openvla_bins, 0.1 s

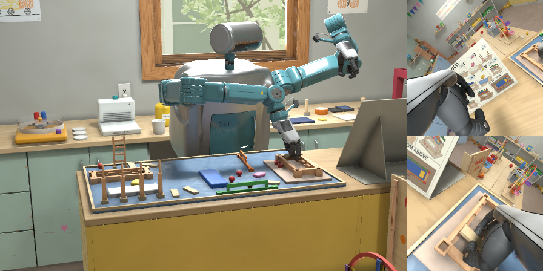R 308 75 1971, 13 86 49, 29 44 -85, 7, tips 18 31 107, 18 62 108, 6 44 63. L 528 -209 2095, 1 97 24, -39 -21 89, 17, tips 17 -24 106, 17 -70 107, 6 -44 75. Base. Camera 591, -1 -97 -24

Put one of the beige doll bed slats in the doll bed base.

127 130 129 126 127 133 0 128 128 128 128 128 128 128 128 128 128 128 128 128 128 128 47 128 128 128 128 128 128 128 128 128 128 128 128
